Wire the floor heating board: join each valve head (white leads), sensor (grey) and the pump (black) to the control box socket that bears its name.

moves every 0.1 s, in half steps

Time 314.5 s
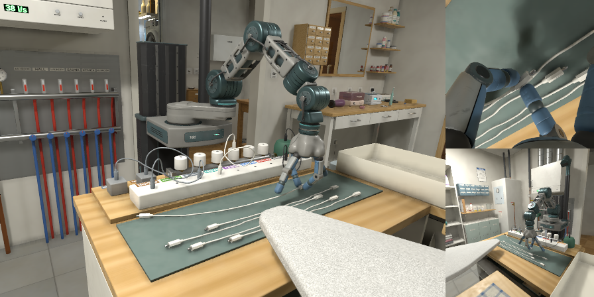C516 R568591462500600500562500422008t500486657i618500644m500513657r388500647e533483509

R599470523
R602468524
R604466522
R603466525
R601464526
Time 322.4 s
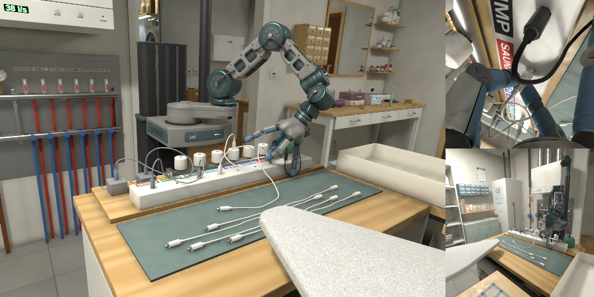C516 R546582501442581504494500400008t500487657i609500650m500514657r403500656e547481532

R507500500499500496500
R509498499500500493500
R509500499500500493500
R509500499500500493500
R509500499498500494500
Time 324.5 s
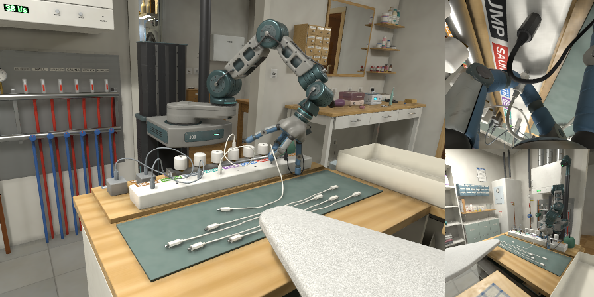C516 R548582501447585503494500400006t500488656i610500649m500513657r400500655e545479533

R501516502i495500503r502500501
R503516501
Ri498500501
Ri497500501
R500502500i497500502r501500500
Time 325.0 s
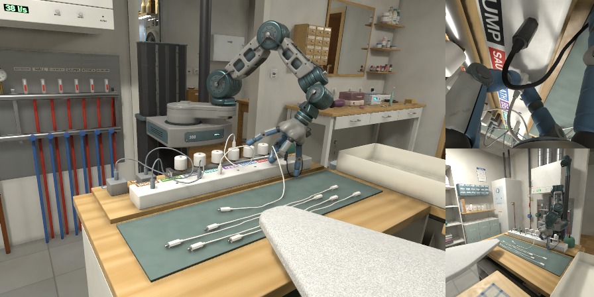C516 R548584501447585503494500400006t500489656i606500652m500513657r402500656e546480532

R503500501i495500502
R503500501
hold
Ri496500502
hold
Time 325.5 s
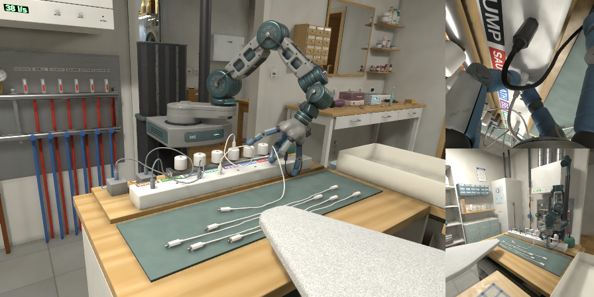C516 R548584501447585503494500400006t500488656i600500654m500513657r403500656e546480533

hold
hold
hold
Rt500520487i502500499m500467476r497500499
Rt500509494i513500493m500481488r487500493
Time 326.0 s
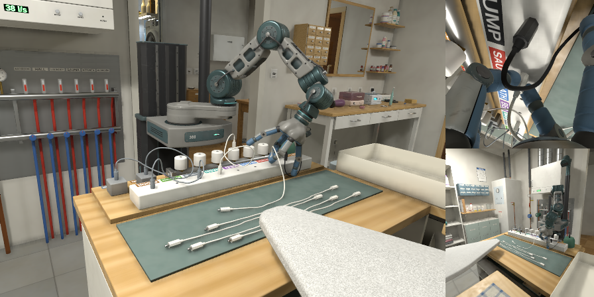C516 R548584501447585503494500400006t500488656i598500655m500513657r401500655e546480533

Rt500497500i515500491m500499498r484500491
Rt500492501i518500488m500506500r481500487
Rt500492502i516500488m500507501r483500488
R500498500i512500490m500506501
Rt500499501i507500494m500502501r494500495
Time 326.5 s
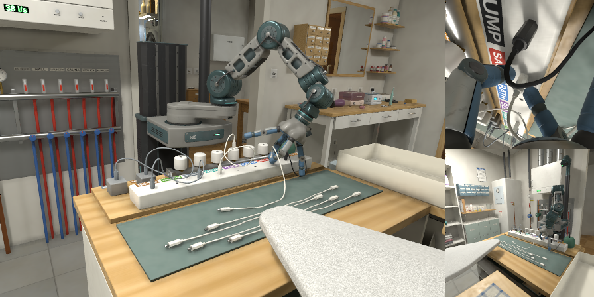C516 R549584501447585503494500400022t500479658i622500640m500520658r377500639e546480533

hold
R500480500m500499500
R499442498
R496412498498502497500
R493398493495508489500
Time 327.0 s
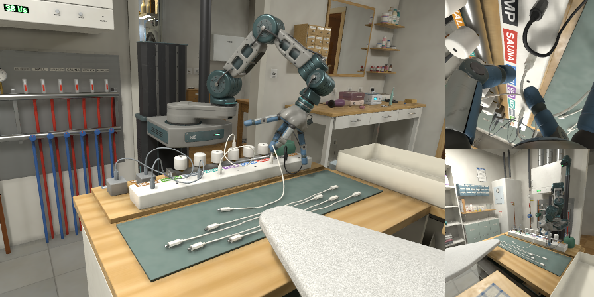C516 R549571501450586502493499400021t500480658i624500638m500520658r376500638e541475535

R487406484491516479500
R482426476486526468500
R477450469485534462500
R474470464486540461500
R472484458489548462500
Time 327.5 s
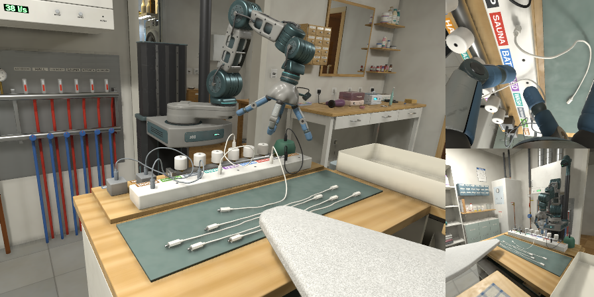C516 R544556493479598501464493407021t500480658i624500638m500520658r376500638e520463543

R469494453488554464500
R466504448490562471500
R464512442495568477500
R462518436497572485500
R461524434498576494500
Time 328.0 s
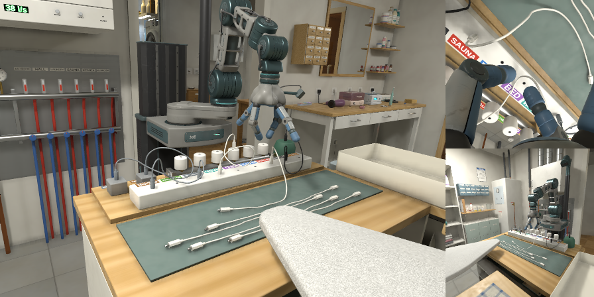C516 R535559478499600500416500445021t500480658i624500638m500520658r376500638e511461539

R461528437499576498500
R462530436499576498500
R461532434499576498500
R461534434500576500500e500524442
R462536436498574501500
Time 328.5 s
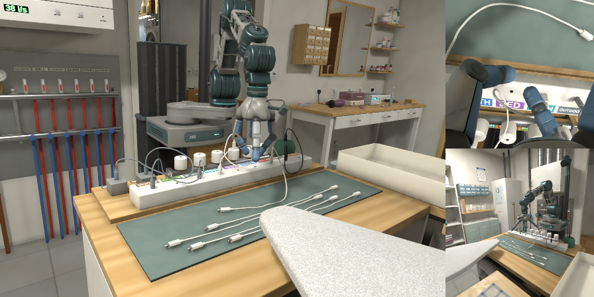C516 R525567461500600501401500513021t500480658i624500638m500520658r376500638e511465523

R463536441498574501500
R462538439498574501500
R462540436497574499500
R464540438497574499500
R464542438499574498500
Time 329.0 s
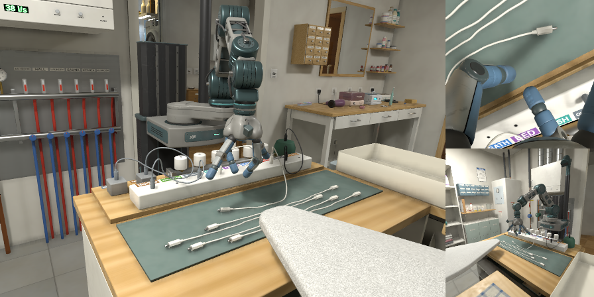C516 R515577445500600500432500573021t500480658i624500638m500520658r376500638e508473507

R464546438500572500500
R465550439500570500500
R471552449498560501500
R481556467497540499500
R491544482497522499500
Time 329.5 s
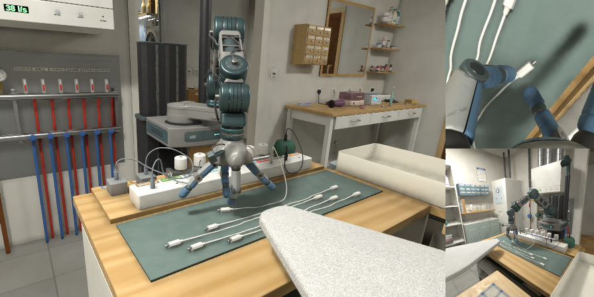C516 R508591432500600501476499597021t500480658i624500638m500520658r376500638e504483491

R496522493
hold
hold
hold
R499512510
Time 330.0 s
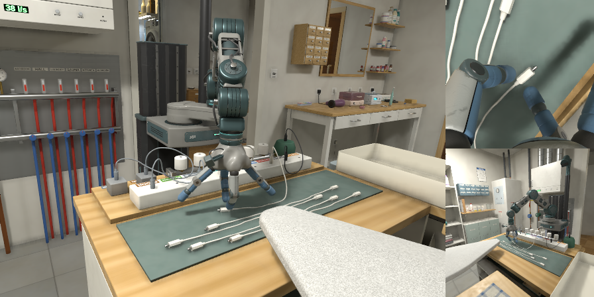C516 R508593432500600500478500598021t500480658i624500638m500520658r376500638e504485490

R498524516
R499528513
R498524504
R498516501
hold
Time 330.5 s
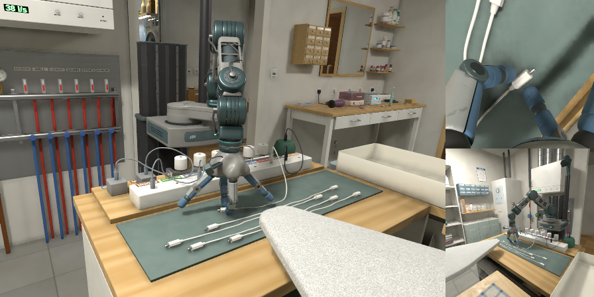C516 R507598434500600500478500598021t500480658i624500638m500520658r376500638e504486489

hold
Rt500506500m500494500
hold
Rt500502499m500498499
Rt500504498i498500502m500493497r502500502
Rt500501500i501500500m500496499r500500499
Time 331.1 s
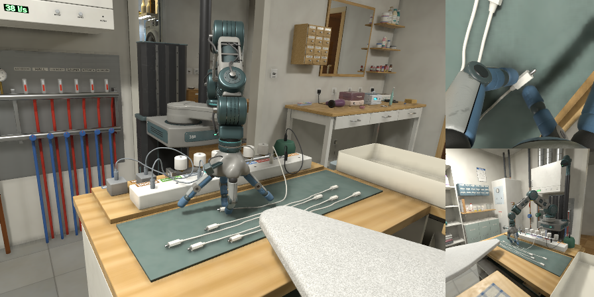C516 R507598434500600500478500598014t500485657i623500638m500518658r376500638e504486489

Rm500495499
Rt500499500m500499500r499500499
Rt500502499i497500502m500496498r502500501
Ri496500504r504500504
Rt500503499i494500505r507500506
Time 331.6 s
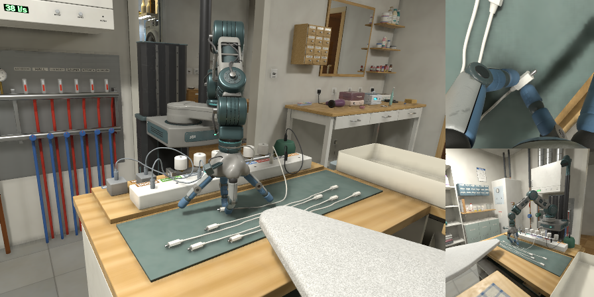C516 R507599434500600500478500598009t500487657i622500640m500514657r378500640e504486489

R499496498i493500505r507500505
R500488500i495500504r505500504
R500476500i494500504r505500504
R500462500i496500503r504500503
R498440501
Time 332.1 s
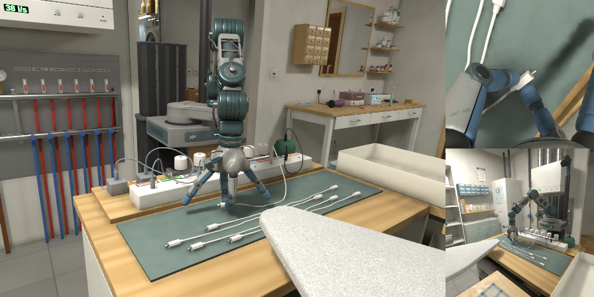C516 R507594434500600500478500598009t500487657i613500646m500514657r386500647e504484491

R494420502503500501500
R478410503506500501500
R457412504511502502500
R432428506518502502500
R415446509524502503500e466500482
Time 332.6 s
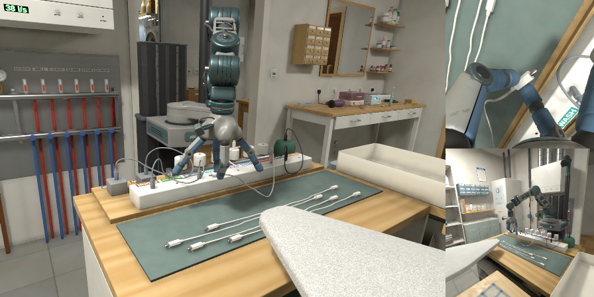C516 R499572435499600506479494598009t500487657i612500647m500514657r388500648e500475496

R403464509528504506500
R400478511528504506500
R400500511528504506500
R406522510525502505500
R433548508518502505500
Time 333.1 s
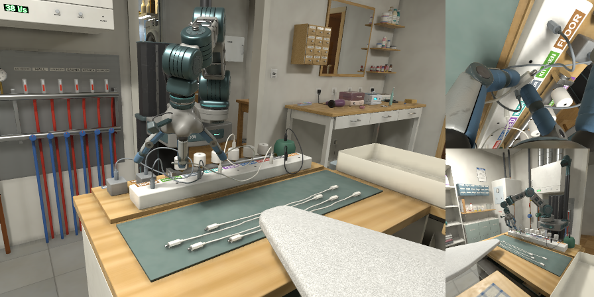C516 R473569439496596529482471594009t500487657i612500647m500514657r388500648e489479485

R463566505511500505500
R485564503
R496552501501500502500
R499536498
R500526500
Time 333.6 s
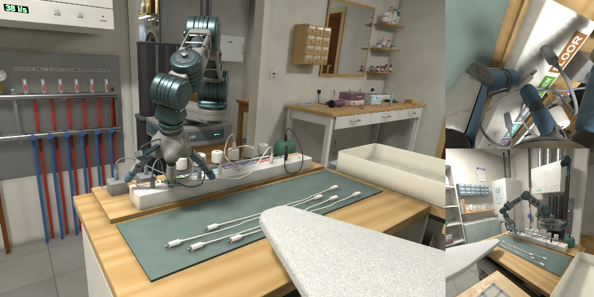C516 R468583440494594534484466592009t500487657i612500647m500514657r388500648e486486478

R500520500
R499514503
R502510503498496508500
R503510505496492519500
R505510504494490528500
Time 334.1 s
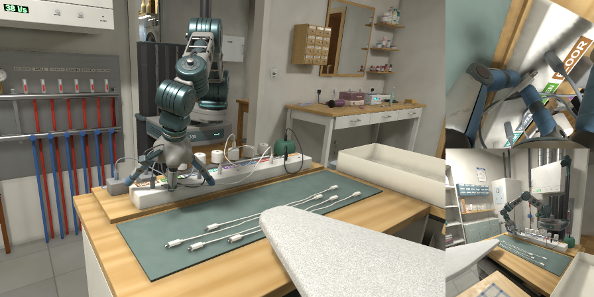C516 R468586440487594532483466593009t500488656i612500647m500516657r388500648e489487477

R506510506493486536500
R506508506493484543500
R506508506493482548500
R505508504494484545500
R503508505492486539500
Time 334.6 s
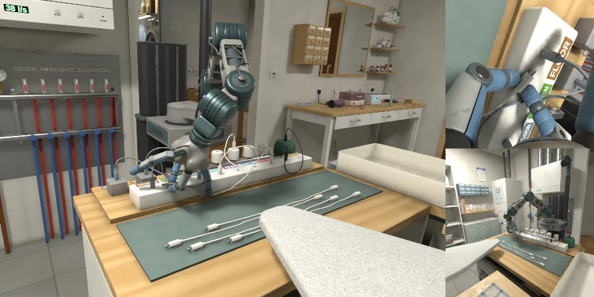C516 R469587440451584522483466592009t500487657i612500647m500515657r388500648e506490479

R499508503495492525500
R498504501
R499494498
R501484497
hold
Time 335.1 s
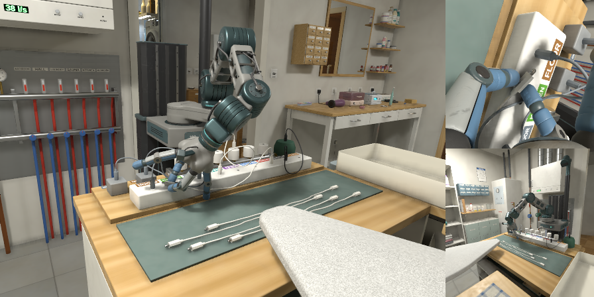C516 R469585440441579519484466593010t500487657i612500647m500515657r388500648e510491479

R502494499
hold
hold
hold
R498462501t500505497i497500502m500492496r503500502
R501422504499500498500i493500504m500491496r507500504
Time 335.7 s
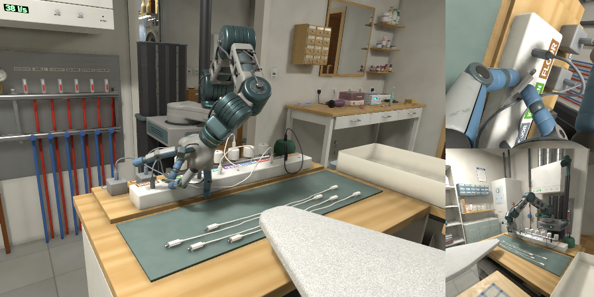C516 R469582440441579519484466593009t500487657i612500648m500515657r388500648e510490480

R506400516499500491500i493500505r507500505
R512402528497502485500t500505498i493500504r507500504
R520416544496506476500i492500504r507500504
R526436562495508467500i495500503r504500502
R531454573495510463500i495500502r505500502
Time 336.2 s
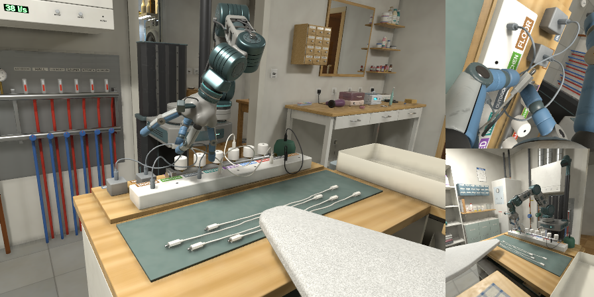C516 R474559449456588517481473594009t500487657i601500654m500514657r398500654e506472498

R534468576492510459500
R534478576493510457500
R533484579495510456500
R533488579496510457500
R535492578496510457500
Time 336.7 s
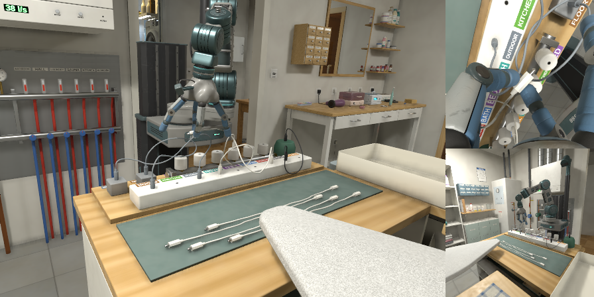C516 R484554469492599513481486597009t500487657i598500655m500514657r402500655e500461526

R536496579496510455500
R536498579498510453500
R535502578498512453500
R535508578498512453500
R535516578499510455500
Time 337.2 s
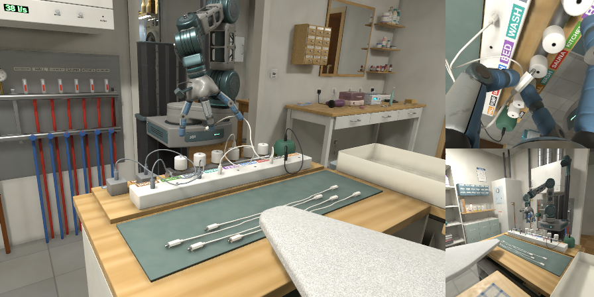C516 R494554490531595508487496599009t500487657i598500655m500514657r402500655e500459541

R534526573500508457500
R532546563501508461500e469504482
R525566548501506468500e441508477
R514572532502504482500e435514474
R504564514501502494500e451516473
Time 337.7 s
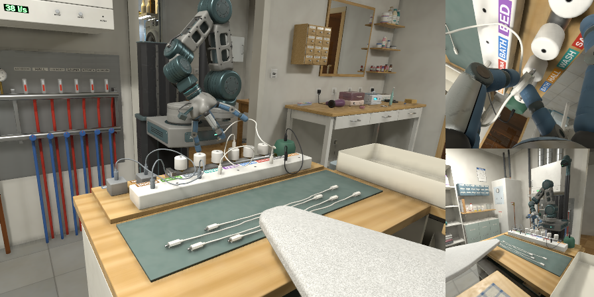C516 R502566504559581504492500600009t500487657i598500655m500514657r402500655e491460537

R499538503e476510485
R500512500e495504496
hold
hold
hold
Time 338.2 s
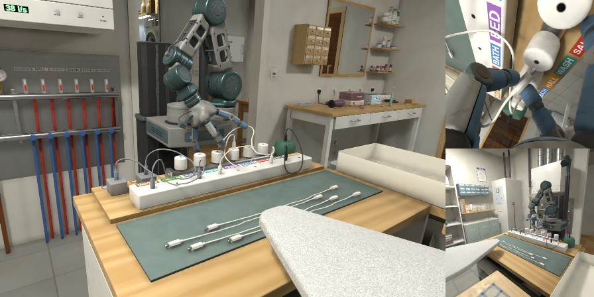C516 R502571505558581504493500600009t500487657i598500655m500514657r402500655e488462535

R503508498t500507497m500489495r501500501
R505516497t500507496i500500501m500489494
R501516497m500488494
R496512498
R494508499i499500500
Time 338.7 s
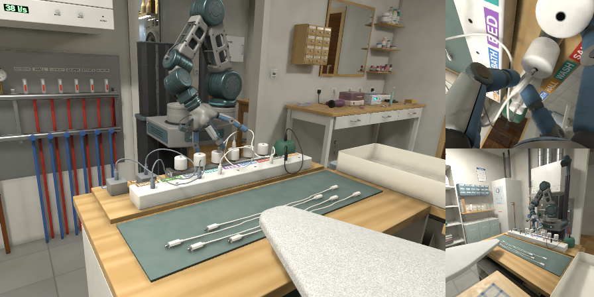C516 R503574504559581504493500600008t500487656i598500656m500514657r403500656e486463533

hold
R492500498
R489498498
R487498499
R487498499
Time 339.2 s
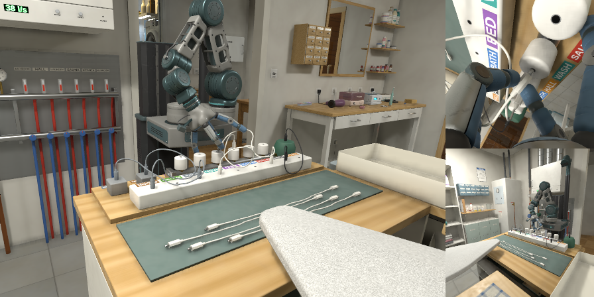C516 R501574504559581504493500600008t500487656i597500656m500514657r403500656e485463533

R489498498
R489500498
R490500499
R492500498
R494500499
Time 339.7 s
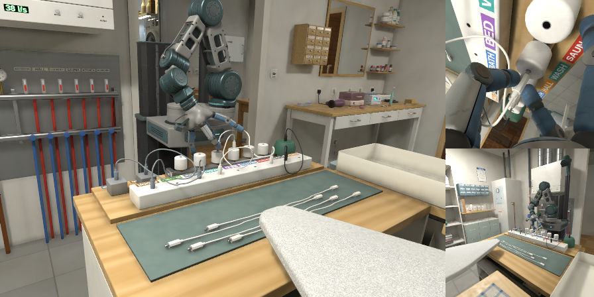C516 R499574504558581504493500600008t500487656i597500656m500514657r403500656e484463532

hold
hold
hold
Rt500513493i504500498m500479488r496500498
R497502499t500520488m500468478
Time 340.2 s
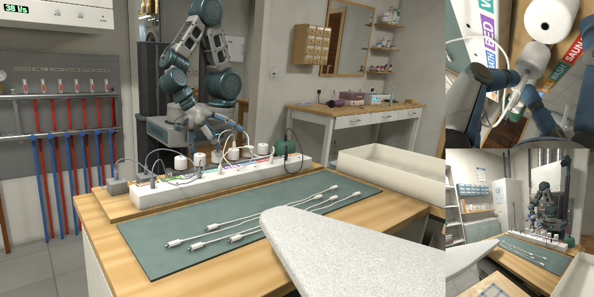C516 R499574504558581504493500600008t500488656i598500656m500514657r402500656e484463532

R498504501t500523485i502500499m500465474r498500499
R500508500i499500501r501500500
R502512499
R500514500i498500501r502500501
R500514500
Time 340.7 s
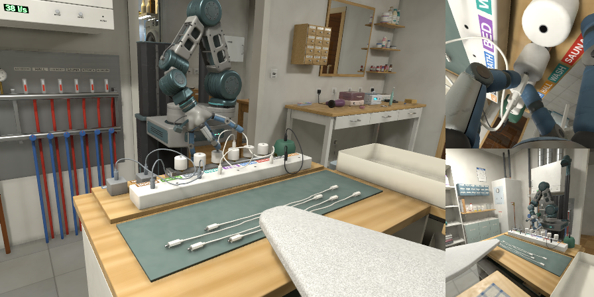C516 R499575504559581504492500600006t500489655i599500655m500514657r402500655e483463531

R500516500
hold
hold
R500504500
R499500498
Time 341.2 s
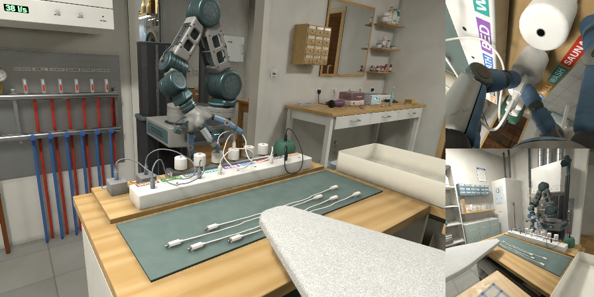C516 R498576504559581504493500600006t500489655i598500656m500514657r403500656e483464531

hold
hold
hold
hold
hold
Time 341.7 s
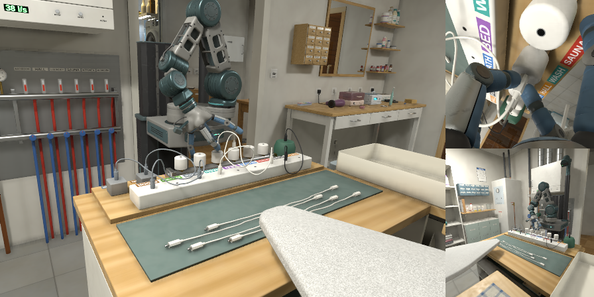C516 R498576504558581504493500600006t500489655i598500656m500514657r403500656e483464531

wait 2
Rt500519489m500469479
Rt500508496m500486493
R500500500t500499500m500501500
Rt500497500m500503500
Rt500497499m500503499
hold
